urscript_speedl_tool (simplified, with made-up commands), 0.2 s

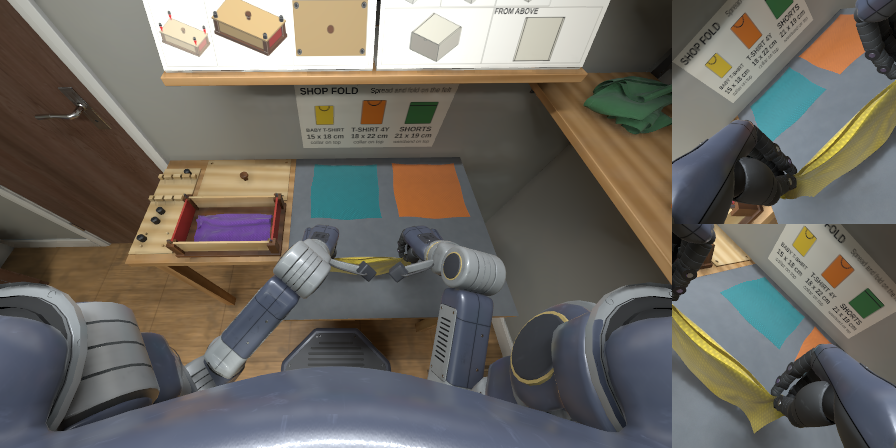R 176 569 234, 0 100 0, -17 0 99, 0, tips 14 44 124, 23 53 125, 1 50 127, -13 47 121, -28 49 110. L -17 567 236, 0 100 0, -18 0 -98, 0, tips 15 -39 125, 21 -50 126, 4 -48 126, -12 -47 122, -28 -49 109. Base. Head 0 60. Camera 725, 0 87 50, 100 0 0

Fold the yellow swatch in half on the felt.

right: speedl(in_tool([0.029, 0.004, -0.003, 0.00, 0.00, 0.00]), a=5)
right: rq_move(255)
right: set_thumb([0.000, 0.000, 0.000])
right: set_index([0.000, 0.000, 0.000])
right: set_middle([0.000, 0.000, 0.000])
right: set_ring([0.000, 0.000, 0.000])
right: set_little([0.000, 0.000, 0.000])
left: speedl(in_tool([-0.028, 0.006, -0.004, 0.00, 0.00, 0.00]), a=5)
left: rq_move(255)
left: set_thumb([0.000, 0.000, 0.000])
left: set_index([0.000, 0.000, 0.000])
left: set_middle([0.000, 0.000, 0.000])
left: set_ring([0.000, 0.000, 0.000])
left: set_little([0.000, 0.000, 0.000])
set_base([0.000, 0.000, 0.00])
set_head([0.00, 0.00])
